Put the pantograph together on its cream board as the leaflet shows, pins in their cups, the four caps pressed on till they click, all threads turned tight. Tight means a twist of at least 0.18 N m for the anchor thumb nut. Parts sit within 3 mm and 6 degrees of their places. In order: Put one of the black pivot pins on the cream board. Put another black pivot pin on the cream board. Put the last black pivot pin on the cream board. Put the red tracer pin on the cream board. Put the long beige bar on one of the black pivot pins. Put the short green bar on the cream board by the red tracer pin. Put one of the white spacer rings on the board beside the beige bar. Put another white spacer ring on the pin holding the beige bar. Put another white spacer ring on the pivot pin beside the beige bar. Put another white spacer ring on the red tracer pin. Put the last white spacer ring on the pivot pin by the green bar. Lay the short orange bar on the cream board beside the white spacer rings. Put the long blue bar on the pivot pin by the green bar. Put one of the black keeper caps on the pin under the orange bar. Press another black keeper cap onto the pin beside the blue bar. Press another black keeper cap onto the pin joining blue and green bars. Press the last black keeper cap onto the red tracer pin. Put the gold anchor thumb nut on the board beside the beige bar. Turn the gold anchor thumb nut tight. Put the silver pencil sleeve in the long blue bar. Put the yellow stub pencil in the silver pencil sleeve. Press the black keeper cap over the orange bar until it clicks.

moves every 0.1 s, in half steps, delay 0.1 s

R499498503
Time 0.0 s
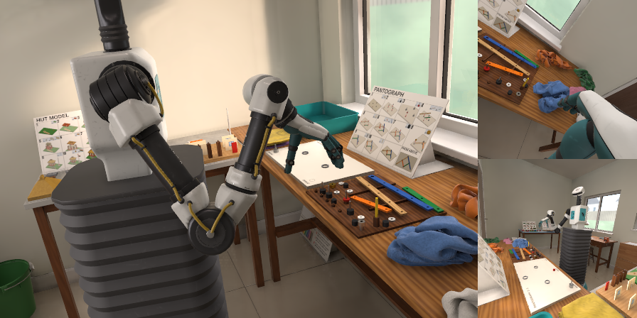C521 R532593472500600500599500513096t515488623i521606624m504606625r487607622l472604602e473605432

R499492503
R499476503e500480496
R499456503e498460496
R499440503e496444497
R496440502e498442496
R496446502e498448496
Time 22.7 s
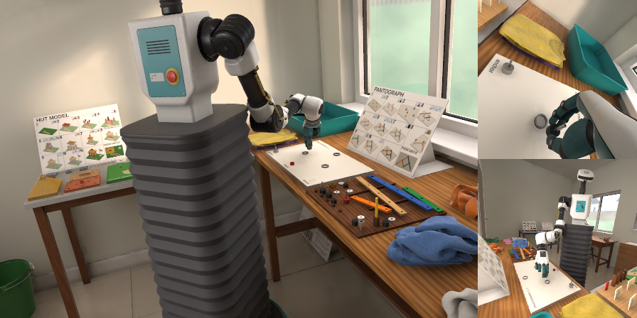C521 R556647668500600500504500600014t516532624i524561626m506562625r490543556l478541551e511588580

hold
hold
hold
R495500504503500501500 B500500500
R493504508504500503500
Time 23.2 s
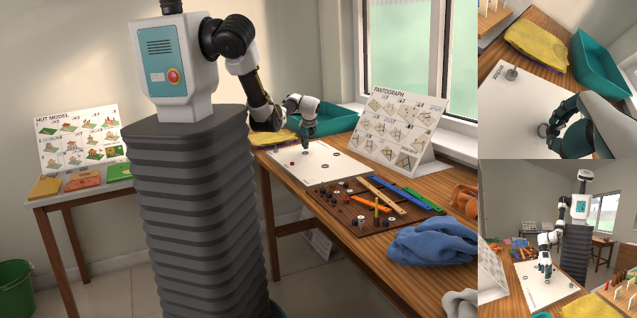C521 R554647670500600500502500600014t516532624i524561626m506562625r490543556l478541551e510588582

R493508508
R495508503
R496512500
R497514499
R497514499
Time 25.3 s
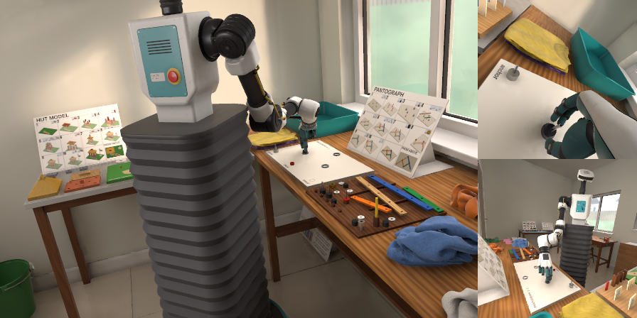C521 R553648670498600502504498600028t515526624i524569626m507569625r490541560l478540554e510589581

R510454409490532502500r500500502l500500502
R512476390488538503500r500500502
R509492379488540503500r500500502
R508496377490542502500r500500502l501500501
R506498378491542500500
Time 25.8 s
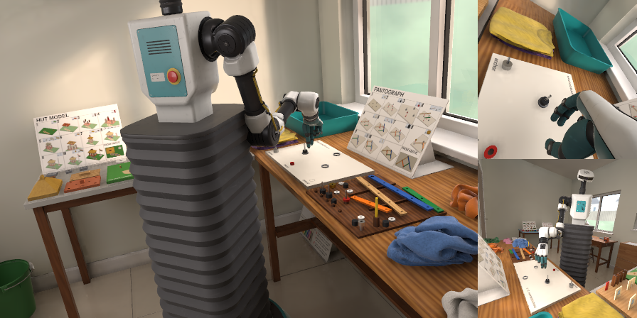C521 R556639646495600495532506594028t515526624i523569626m507569625r490541565l478540558e505598559

R503498377491544500500r500499501
R503498379493542499500
R501498380493542499500
R499500381494542496500
R497500382496544495500l500499501
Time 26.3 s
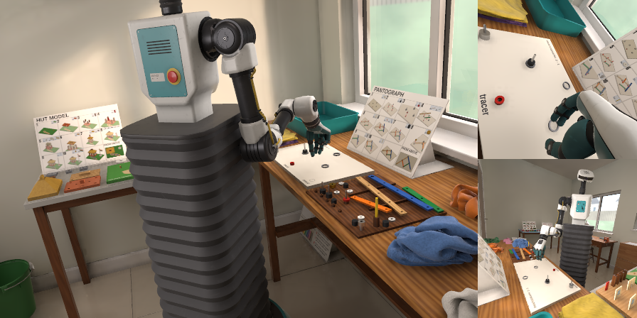C521 R557639620493599492560510579028t515526624i523569626m507569625r490540566l479540559e501600539

R494500385497542495500
R494498385499542494500
R491498387501542493500
R491498387503542492500
R488498391506542493500
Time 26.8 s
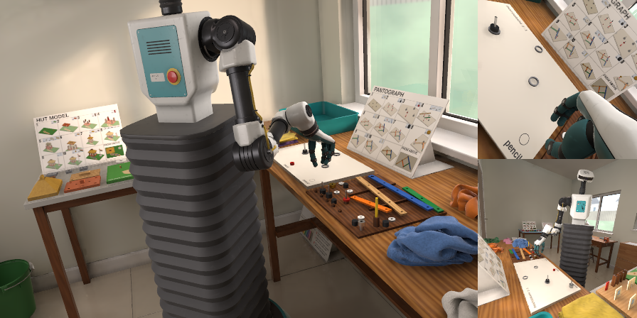C521 R556639592495600493584508553028t515526624i523569626m507569625r490540566l479539560e496595514

R487502398507540492500
R487512417507532492500
R488524442506522493500
R493520470503512496500
hold
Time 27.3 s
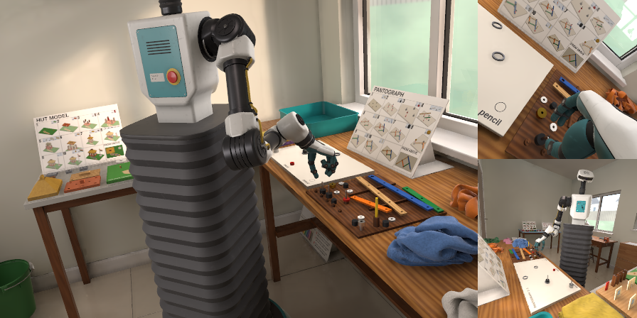C521 R553642569500600500596500526028t515526624i523569626m507569625r490540566l479539560e491584492

hold
hold
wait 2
R500498504
hold
hold
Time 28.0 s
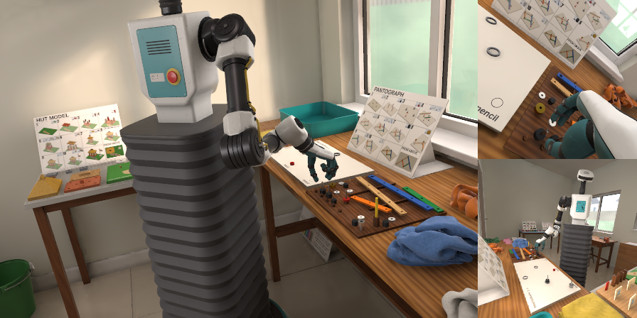C521 R553643568500600500597499525028t515526624i523569626m507569625r490540566l479539560e491584492

hold
R498516505
R498532505
R498544505
R498544505
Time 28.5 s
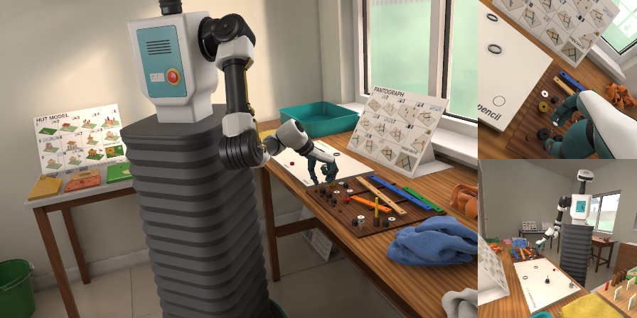C521 R553648569500600500597500525028t515526624i523569626m507569625r490540566l479539560e489585494

R498540505
R499530503t500505500i500494500m500495500
R501516502
R499508503i500494500m500495500
Rt500504500i500494500m500495500
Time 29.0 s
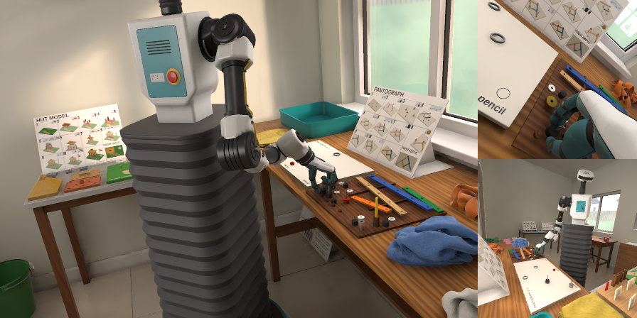C521 R553655569500600500597500525020t515529624i524564626m507564625r490540566l479539560e488587497

Rt500499500i500494500m500495500
Rt500500499i500498500m500499500
Rt501506498i499497498m499498498r500500499l500501499
R500498500498500501500t502514497i499496498m499497498r500500497l501500497
Rt502516496i499494498m500495498
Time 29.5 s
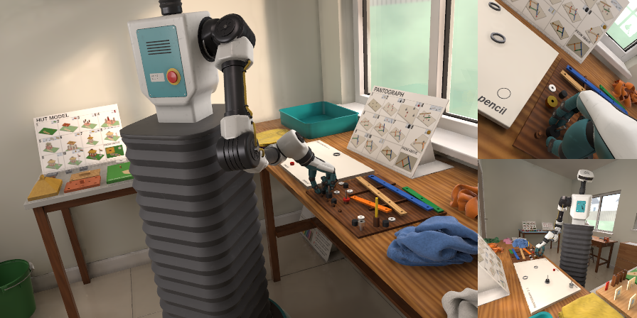C521 R553655569500600500597500525016t515530624i524561625m506561625r490540565l479539559e488587497

Rt501514496i499493498m500495498r500500497l501501497
Ri499491497m500494498r500500497l501501497
R500488504
R500470504r500500497l500500498
R504458518500498500500l500500498
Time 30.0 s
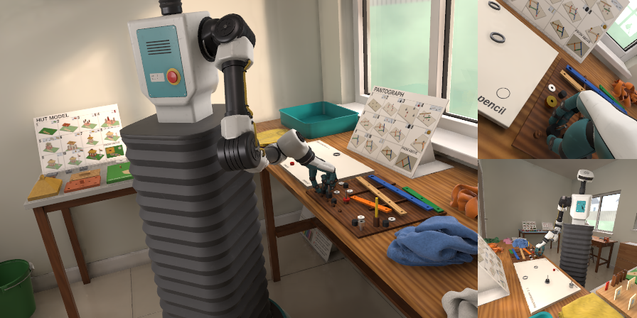C521 R553654569500600500597500525014t515532624i524561625m506561625r490540561l479540555e488587497

R513458542500496500500r500501497l500500498
R524470575500492500500
R534482599500488500500r500501498l500501498
R537494611500486500500
R540498616500486500500
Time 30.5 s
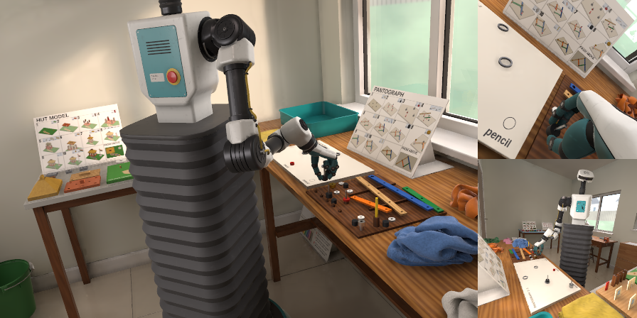C521 R559647586500600500595500532014t515532624i524561625m506561625r490541557l479541552e493594510

R540498618500486500500r500501499l500501499
R540496618500484500500
R540496616500482500500
R540496616500482500500r499501499
R540496616500484500500
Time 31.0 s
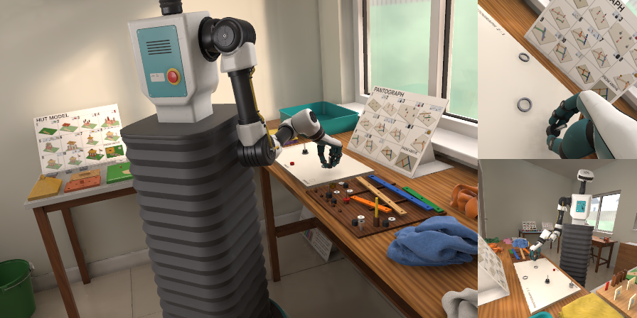C521 R569647613499600500590501544014t515532624i524561625m506561625r490542556l478542551e501600537

R540496616500484500500
R539496614501484497500
R539496614501484497500
R537498611502486499500
R536496605500488500500
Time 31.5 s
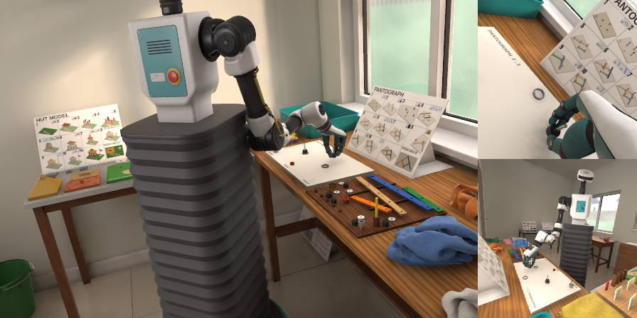C521 R578648638500600499584501555014t515532624i524561625m506561625r490543556l478542551e509597558

R530496587500490500500
R524494573502492499500
R514496549
R507496523
R500496504
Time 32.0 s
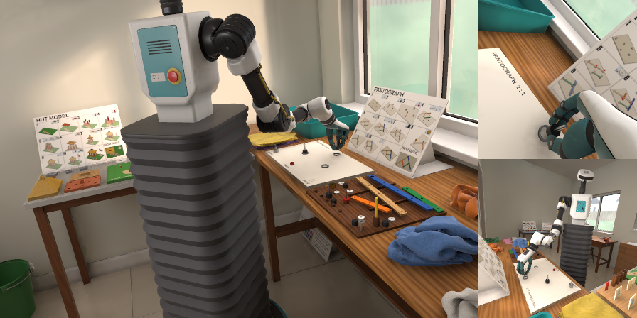C521 R585648656499600499580501560014t515532624i524561625m506561625r490543556l478542551e517588579

hold
hold
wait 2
R497496499
R496496497
hold
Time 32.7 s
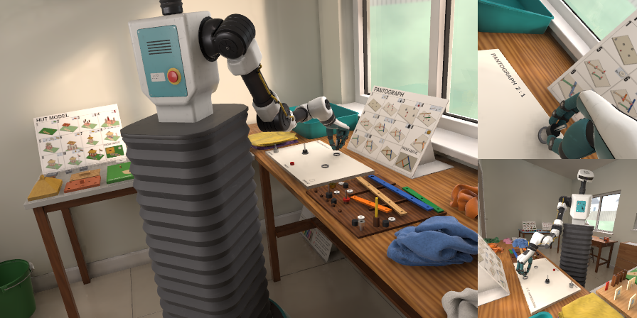C521 R585647656500600500580500560014t515532624i524561625m506561625r490543556l478542551e517588579

hold
hold
R496502500500500496500
R494508501501500493500
R493514499
R497516499
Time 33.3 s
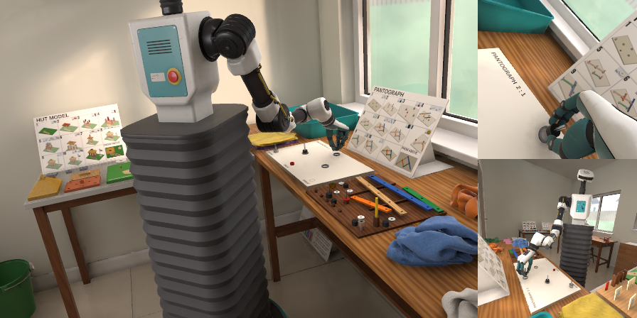C521 R584649656502600500580499560014t515532624i524561625m506561625r490543556l478542551e516589578

R499514498
R499510498
R499506498
R497504499t502513496i498491497
R497502499
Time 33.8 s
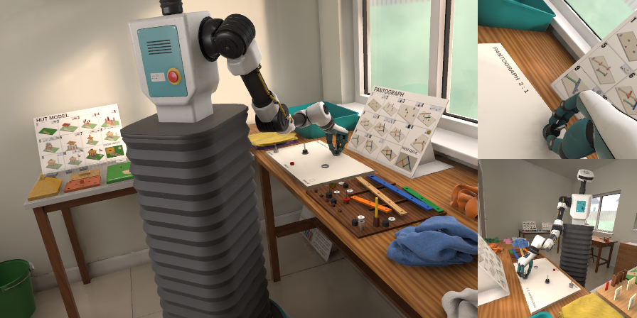C521 R584652656503600500580498560014t515532624i524561625m506561625r490543556l478542551e516588579

hold
hold
R497496499t502510497i498493498m500495498
Rt501503499i499498499m500498499
R497494499t500499500i500501500m500501500
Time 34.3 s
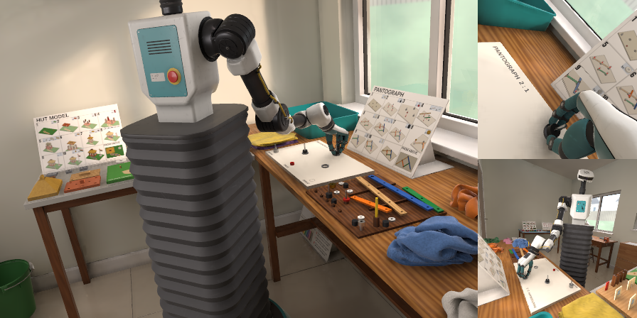C521 R584653656503600500580498560015t515532624i524561625m506561625r490543556l478542551e516588579

Rt500497500i501503500m500504500
R497492499t500496500i500505500m500505500
R497488499i500504500m500504500
R497470499t500498500i500504500m500503500r500499502l500499502
R498452496500502500500t500499500i500503500m500502500r500499504l500499503
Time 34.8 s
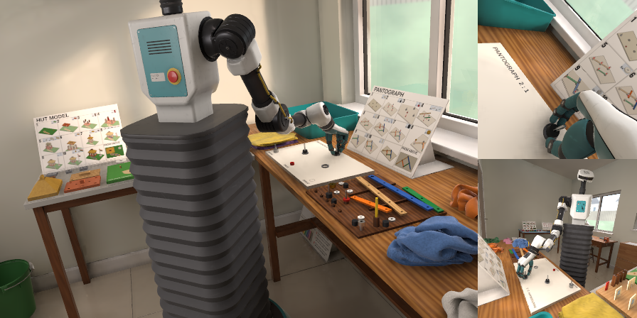C521 R584652656502600500580498560025t515527624i524566625m506566625r490543556l478542551e515589578

R493436481500506500500t500499500m500502500r501497505l501497504
R487436458500510500500r500499506l501499505
R476452425500512500500
R470476399498514501500r500501503l500500503
R465494384498516501500r500500502
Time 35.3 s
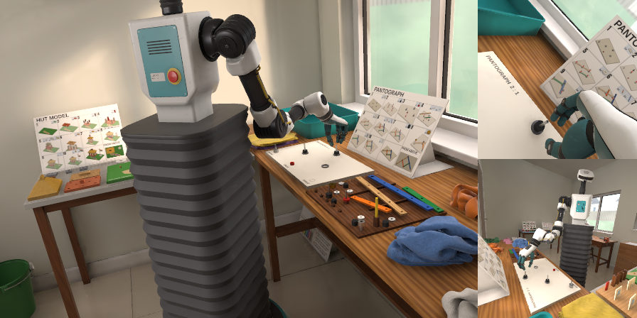C521 R582640649503600501583497556028t515526624i524569625m506568625r490540563l479539557e513593571

R467498383499518503500r500500502l500500502
R467498383501518502500
R467498383499520503500r500500501
R465498384498520501500
R465498384498520501500
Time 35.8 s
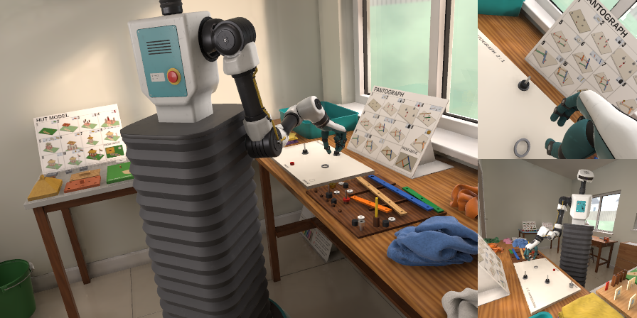C521 R574639622502600501590498543028t515526624i524569625m506568625r490541565l478539559e505599546

R465498384498518501500
R468498385498518501500
R468498385500520500500
R468500385501520502500
R466500386499518503500
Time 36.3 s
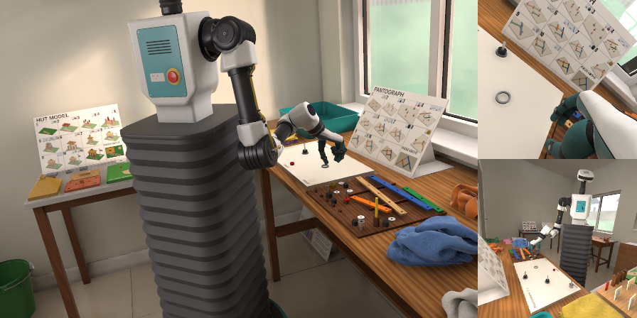C521 R566639591501600500596499527028t515526624i524569625m506568625r490540566l478539559e499595513

R466498386499516503500
R466498392498514501500
R470502399500514500500
R477512423500510500500
R483522446498506501500
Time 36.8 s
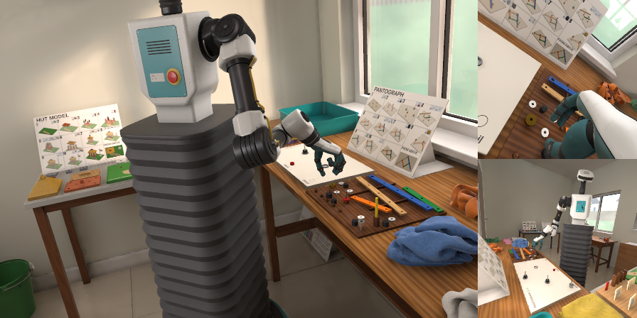C521 R558640565500600500599500514028t515526624i524569625m506568625r490540566l478539559e499580488

R491518471
R496508491
hold
hold
hold
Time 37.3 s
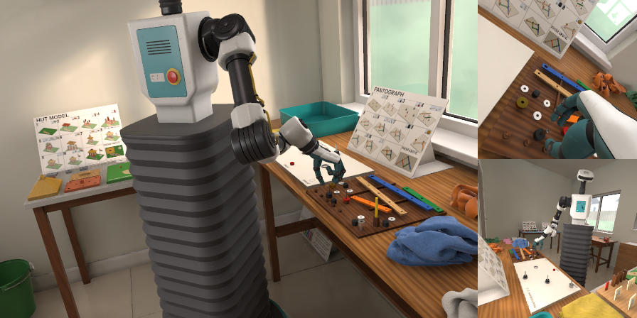C521 R557643560500600500599500513028t515526624i524569625m506568625r490540566l478539559e498578485

hold
R500498504
hold
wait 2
R498516505
R499534507
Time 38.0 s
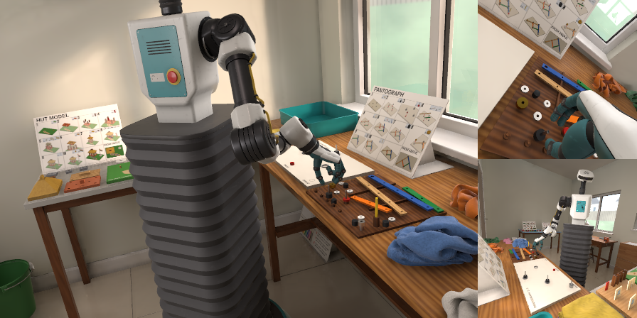C521 R557644560500600500599500513028t515526624i524569625m506568625r490540566l478539559e498578486

R499546507
R498544505
R497538504
R499530503t500504500i500495500m500496500
R499518503
